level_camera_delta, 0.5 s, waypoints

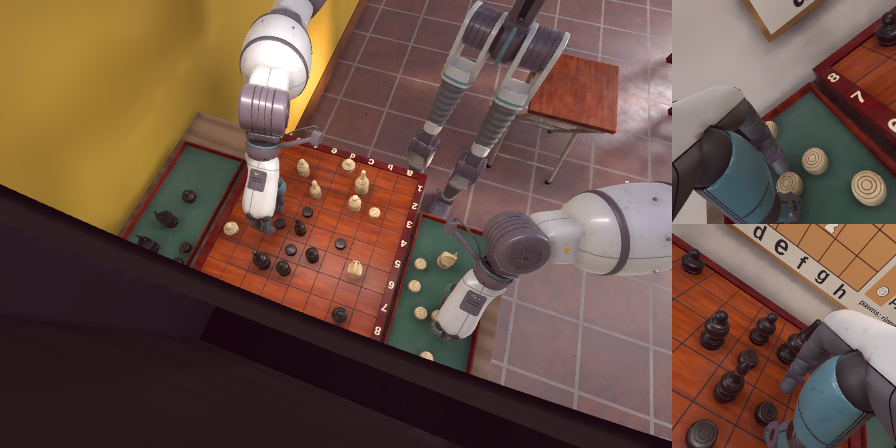R -153 680 295, 0 100 0, -32 0 -95, 20, tips 21 30 153, 23 87 155, 9 54 92. L 218 726 77, -1 100 -1, 44 1 90, 12, tips 21 -34 154, 23 -79 155, 9 -54 89. Base. Camera 754, -1 93 38, 100 1 0

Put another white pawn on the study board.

R426476487504499511501t500499500i500500500m500501501 L481460520500507500488t501494499i500504499m500500497 B500500500
